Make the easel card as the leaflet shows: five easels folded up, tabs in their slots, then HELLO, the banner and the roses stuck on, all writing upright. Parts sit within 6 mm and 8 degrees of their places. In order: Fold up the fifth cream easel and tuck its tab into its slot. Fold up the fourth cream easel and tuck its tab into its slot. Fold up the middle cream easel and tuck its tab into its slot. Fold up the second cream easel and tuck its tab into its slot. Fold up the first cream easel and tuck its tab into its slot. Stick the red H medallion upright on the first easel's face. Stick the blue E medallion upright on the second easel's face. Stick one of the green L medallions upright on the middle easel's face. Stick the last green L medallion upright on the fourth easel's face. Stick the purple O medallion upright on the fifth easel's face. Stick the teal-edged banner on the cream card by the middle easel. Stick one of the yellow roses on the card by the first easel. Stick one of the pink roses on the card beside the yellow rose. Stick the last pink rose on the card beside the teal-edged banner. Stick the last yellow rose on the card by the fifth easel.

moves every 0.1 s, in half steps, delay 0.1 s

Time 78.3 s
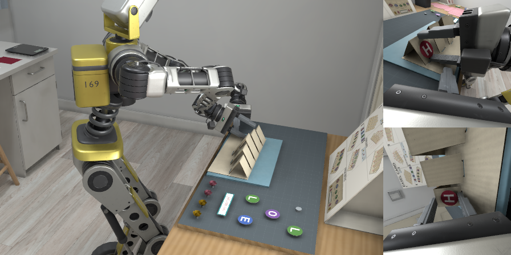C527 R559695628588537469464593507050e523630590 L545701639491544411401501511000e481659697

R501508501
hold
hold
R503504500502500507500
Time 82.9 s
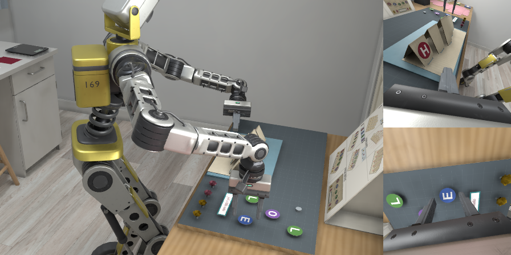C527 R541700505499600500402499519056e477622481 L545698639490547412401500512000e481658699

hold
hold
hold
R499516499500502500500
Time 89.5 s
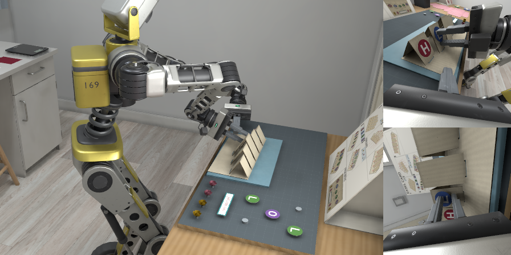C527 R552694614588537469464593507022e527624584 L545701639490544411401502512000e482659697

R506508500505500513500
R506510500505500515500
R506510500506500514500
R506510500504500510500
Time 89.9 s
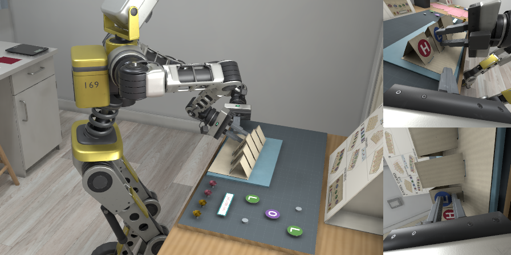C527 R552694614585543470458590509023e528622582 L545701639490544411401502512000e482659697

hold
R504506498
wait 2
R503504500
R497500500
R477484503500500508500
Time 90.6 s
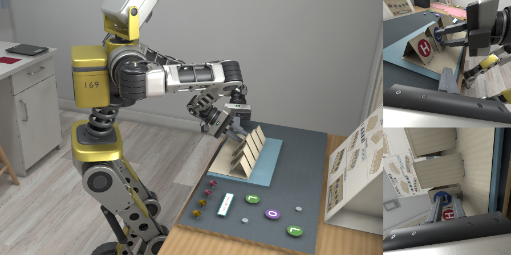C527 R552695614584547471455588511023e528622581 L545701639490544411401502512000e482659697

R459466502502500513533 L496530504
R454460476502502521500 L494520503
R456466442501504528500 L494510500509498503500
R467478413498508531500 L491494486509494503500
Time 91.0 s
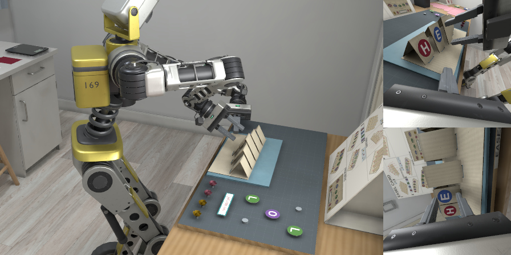C527 R544689613579555471446584512056e529617577 L545701639490544411401501512000e481659697

R476490397497510530500 L488480469506488503500
R480494393498512528500 L480480442503482500500
R480494390498512528500 L474494426500476500500
R480496390497512530500 L476500433499480499500
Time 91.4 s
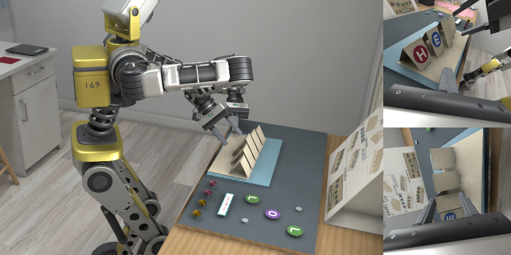C527 R537685590561572466429568516056e533609550 L542698630499547412400500501000e474662703

R483498390495510528500e480474384 L485500455499486499500
R492498390498510526500 L492500476500492500500
R500500392502508527500
R516506396506504525500e428518349 L500502500
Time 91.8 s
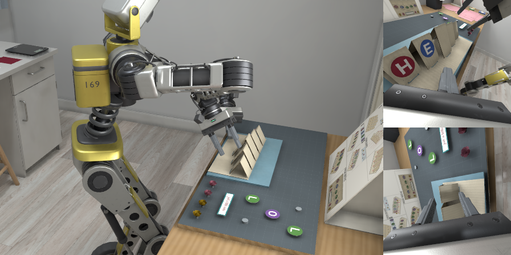C527 R534684566542582461417552521056e525604522 L538698621507547412400500492000e471663704

R530508402509500522500e410548351
R543512406512498520500e402554374
R553514407513498515500e406540405
R557514411513496515500
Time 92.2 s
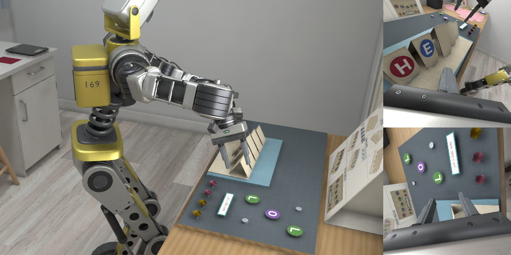C527 R540686547529590467411538524056e510612499 L538698621507547412400500492000e471663704

R560512414516496515500
R560512414516496515500
R559514415514494514500
R557516417514494514500
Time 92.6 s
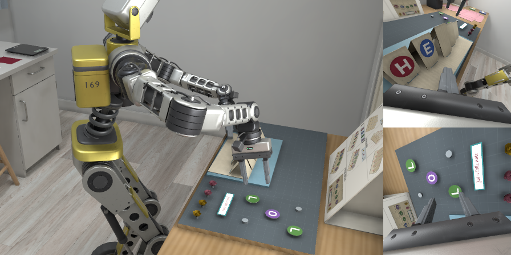C527 R552689528519596478406524526056e495616488 L538698621507547412400500492000e471663704

R559514415516494515500
R559514415516494515500
R559514415514496514500
R555520419513496515500e550498534
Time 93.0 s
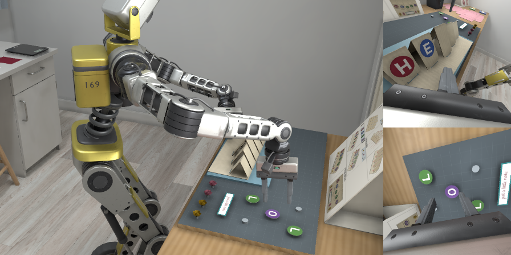C527 R565692510508599491403510524056e496617489 L539698621507547412400500492000e471663704

R549526431512496511500e560504541
R531530455506498506500
R512530481501498501500
R501520496
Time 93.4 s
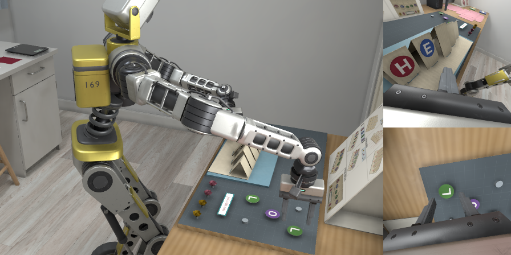C527 R574697495500600500403500522056e506618496 L539698621507547412400500492000e471663704

R500508500500500500500
hold
hold
hold
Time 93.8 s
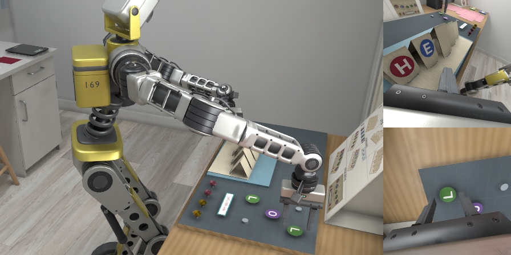C527 R575700495500600500402500522056e507619497 L539698621507547412400500492000e471663704

hold
R499498499
hold
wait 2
R497516497
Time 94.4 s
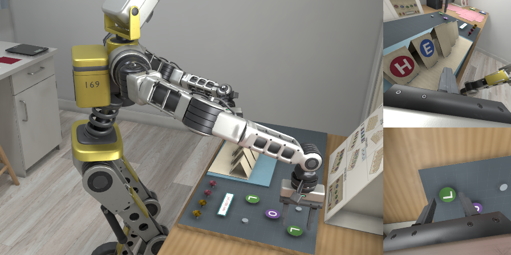C527 R574700495500600500402500522056e507619496 L539698621507547412400500492000e471663704

R496530496500498500500
R497526497
R500514500
hold
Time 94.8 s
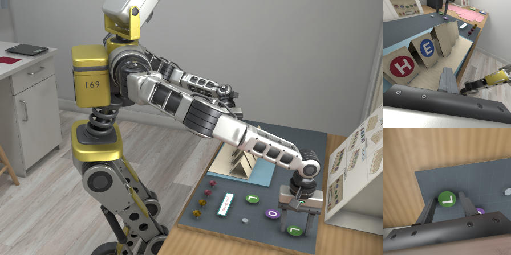C527 R574704494500600500402500521056e508621497 L539698621507547412400500492000e471663704

R500502500
R500500500499500499481
hold
R500500500500500500500
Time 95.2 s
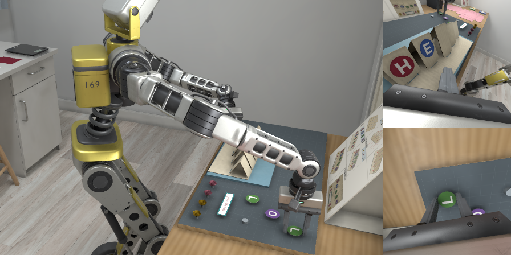C527 R574705494500600500402500521041e507621497 L539698621507547412400500492000e471663704

hold
R500498500500500500495
R500484500
R497468503
R488448516497500497500
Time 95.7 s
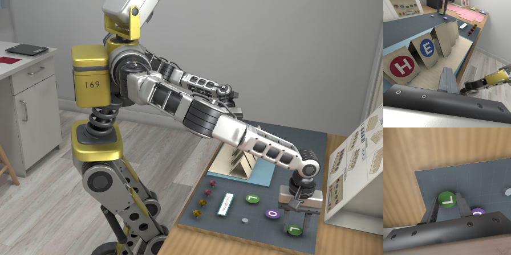C527 R574703494500600500402500521041e507620497 L539698621507547412400500492000e471663704

R475440535493502493500
R459454558488504489500
R447476576484506485500
R440488586483506483500
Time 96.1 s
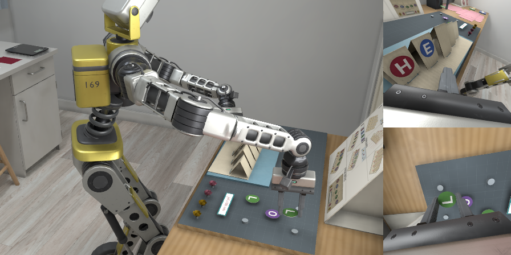C527 R567692504507599493403508523041e496617489 L538698621507547412400500492000e471663704

R440488589483506483500
R440488589483506483500
R439488588483506483500
R439488588483506483500e532486519
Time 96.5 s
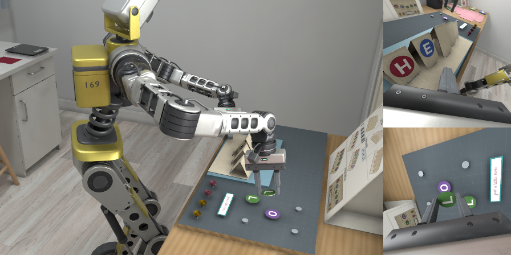C527 R556689520518596480406523524041e493617487 L538698621507547412400500492000e471663704

R439488588483506483500e555482535
R440488586483506483500e572482552
R441488588484506482500e585486570
R447488590485506481500e597488595
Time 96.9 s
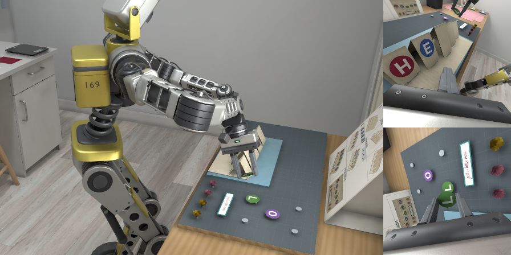C527 R543687539529590466411538524041e503614494 L538698621507547412400500492000e471664704

R453492593487504479500e599498616
R466496597492498476500e587510632
R480500600495494473500e573516635
R494502602499492472500e556506641
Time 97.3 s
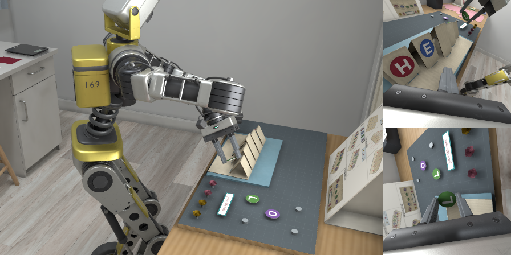C527 R533685562545579458420556520041e528615525 L539698621507547412400500492000e471664704

R504506603503488470500e539496639
R510508600505486469500e522490637
R514508599508484469500e506486633 L500502500
R519506593506484467500e495490622 L500508497
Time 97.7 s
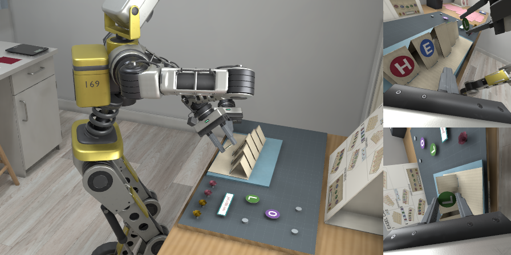C527 R534686581563568462431571515041e533614548 L539698621507547412400500492000e471663704

R523504583503486467500e487508604 L500516492
R534504554499492466500e486518575 L500524492
R542504526496496466500e486510558 L501526496
R537506505495498476500e487500543 L499526499
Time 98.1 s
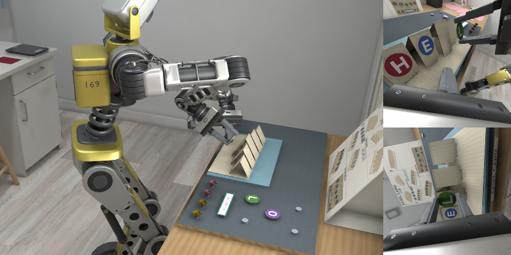C527 R541687599582548470453588511041e531615573 L539700620507546412400500492000e472665702

R527508498495500487500e492494526 L497530503
R514506497 L496532504
R506504500
hold
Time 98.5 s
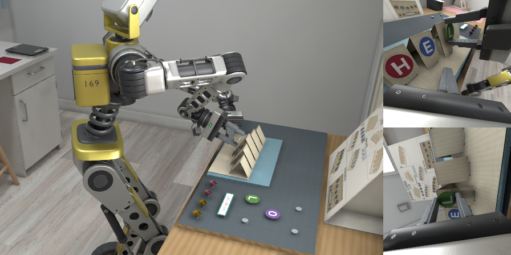C527 R545688599586540469461592508041e530615577 L539700620508544411400501492000e472665701

hold
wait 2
R506504503500500497500
R509508505498498496500
R507508504498498496500
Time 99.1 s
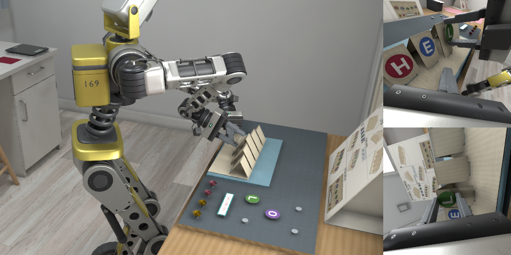C527 R546688599587539469462592508041e529616577 L539700620508544410400501492000e471665701

R504504501500500497500
hold
R501502501500500500510
hold
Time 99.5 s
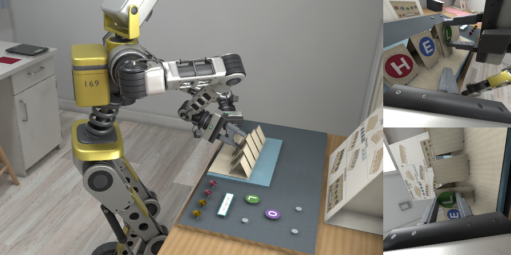C527 R546689599588537469464593508041e529616578 L539700620508544410400501492000e471665701

R501506501
R500512500
R496518502
R497518500499500501494
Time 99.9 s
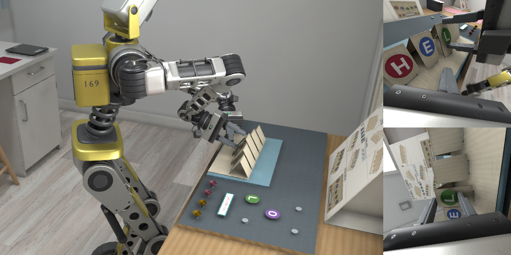C527 R545690600588536469464593508050e529618579 L539700620508544410400501492000e471665701

hold
hold
R506502500500500500479
hold
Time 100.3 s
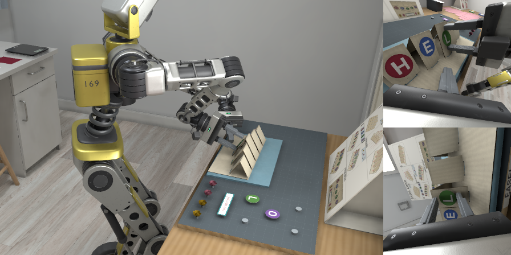C527 R545691600588537469464593507044e529618579 L539700620508544410400501492000e471665701

R503502500501500501500
R503504500502500507500
R504506498505500513500
R504508498505500515500
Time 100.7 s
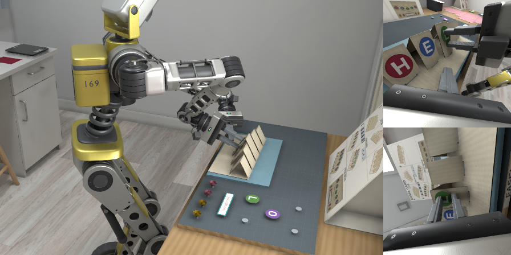C527 R545692600587540470461592508022e529617577 L539700620508544410400501492000e471665701

R503508500505500513500
R503508500503500508500
hold
hold
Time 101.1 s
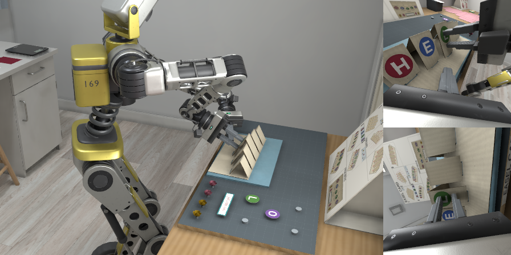C527 R545692600584546471455589511023e530616575 L539700620508544410400501492000e471665701

hold
R497498500500500503500
R479486502500500508500
R460472501503500514533 L493530504
R460472478503502523500 L493526504
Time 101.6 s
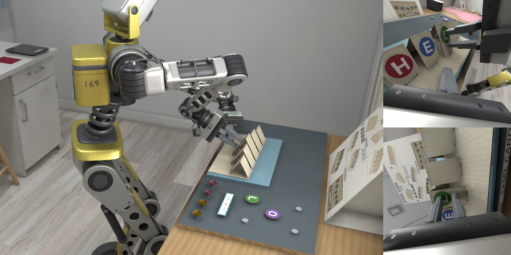C527 R542690600582550471451587511024e530613574 L539700620508544410400501492000e471665701

R469480451502504532500 L494518506
R481488430501506537500 L494506506
R487492418501508537500 L494494506
R488494414502508535500 L499486504
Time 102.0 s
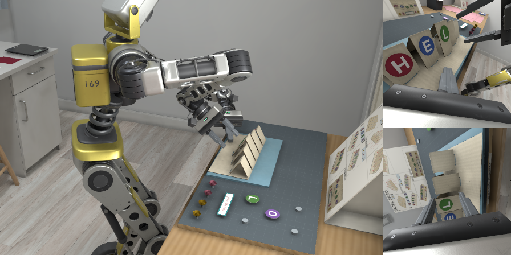C527 R536686589567568470433573515056e532605554 L538700621507546411400500492000e471664703

R488496414504508537500 L501484501
R491498414504508537500e468498348 L500492500
R495500415504506537500e451534337 L499498501
R505504414508504535500e429548339
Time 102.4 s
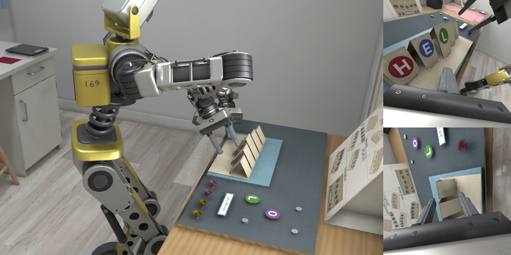C527 R533685570545584470417551521056e525605522 L538698621507547412400500492000e471664704

R515510409511502535500e411540352
R525516410515498534500e401542375 L500500500
R536522413519496529500
R545526415522494526500
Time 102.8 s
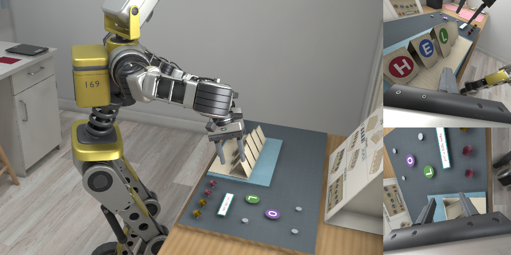C527 R536686554524594477408529524056e510611499 L538698621507547412400500492000e471663704

R550528421523494525500
R548536429522494524500
R542542438520494519500
R526538461512496511500
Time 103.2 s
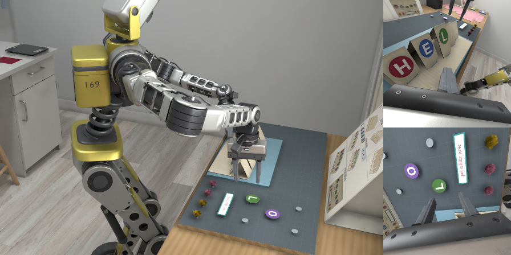C527 R546693537505600494403507524056e496616489 L538698621507547412400500492000e471664704

R510530484504498504500
R501518499
hold
hold
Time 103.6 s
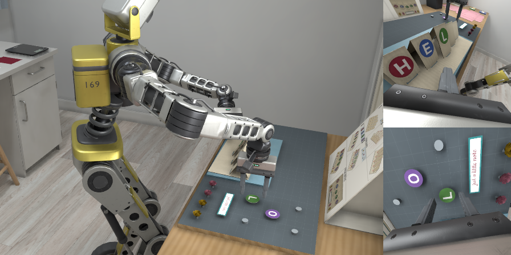C527 R549699531500600500403500523056e497618489 L538698621507547412400500492000e471664704

hold
R500516500500498500500
R499530499500496500500
R499526499
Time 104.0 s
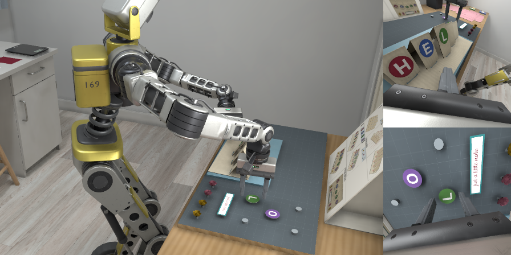C527 R549702531500600500402500522056e497618489 L538698621507547412400500492000e471664704

R497514500
R500506500
hold
hold
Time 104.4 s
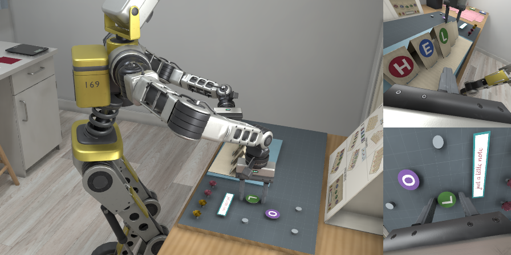C527 R549705531500600500402500521056e498619490 L538698621507547412400500492000e471664704

R499500501500500500481
hold
R500500500
hold
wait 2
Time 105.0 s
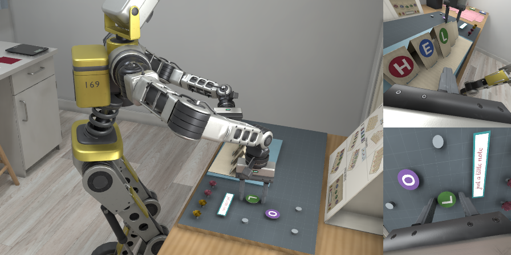C527 R549704531500600500402500521056e498619490 L538698621507547412400500492000e471664704

hold
hold
R500498500
R500484500500500500495
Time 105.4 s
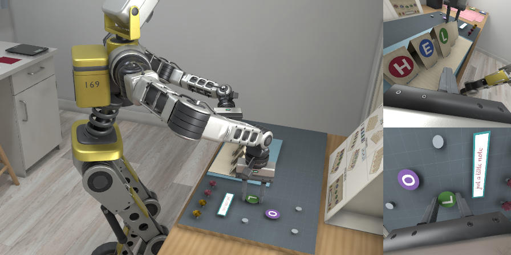C527 R549704531500600500402500521041e498619490 L538698621507547412400500492000e471664704

R499466501499500499500
R492446514494502494500
R482436530487504490500
R469448547480506484500
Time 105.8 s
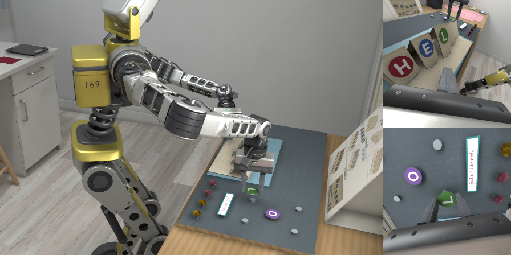C527 R547696533503600497402504522041e496618489 L538698621507547412400500492000e471664704

R459466560475506477500
R456476566472508474500
R458480568472508474500
R462482569477506472500
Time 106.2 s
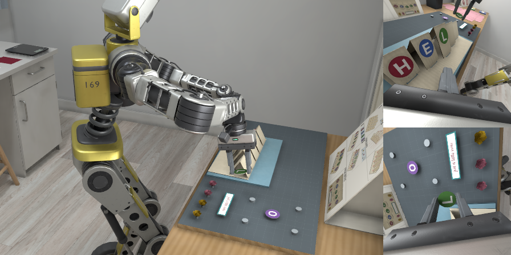C527 R539688546519596478406525524041e501616492 L538698621507547412400500492000e471664704

R468484572479504469500
R476490571485502466500
R485494571491498463500
R493498568495494462500e561512610
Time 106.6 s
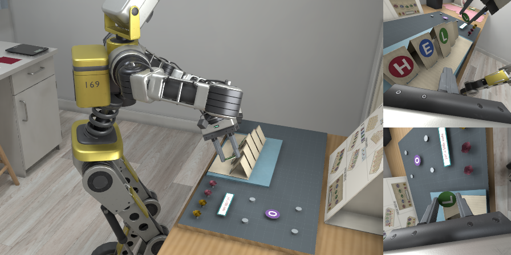C527 R533685563544583464417552520041e524615517 L538698621507547412400500492000e471664704

R500502564498492462500e548514606
R506506561501490465500e534508609
R507508559503488465500e525500610 L500502500
R511508555502488463500e517494616 L500506500
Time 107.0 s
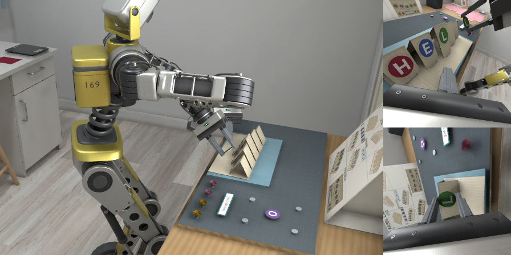C527 R533686575564569467431571514041e531617535 L538698621507547412400500492000e471664704

R515510548501490465500e506492619 L500516500
R525514535498494465500e497494610 L500524500
R530518520495498465500e492502595 L500528500
R528516508495498476500e490506562 L500526500
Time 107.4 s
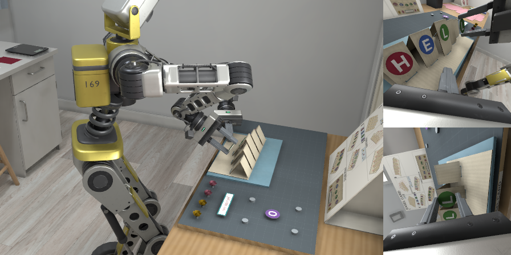C527 R538689584583548471452587510041e533616559 L539700621507546411400500492000e471664703

R523512499497500489500e495500528 L497530503
R514508497498500496500e497498511 L494532503
hold
hold
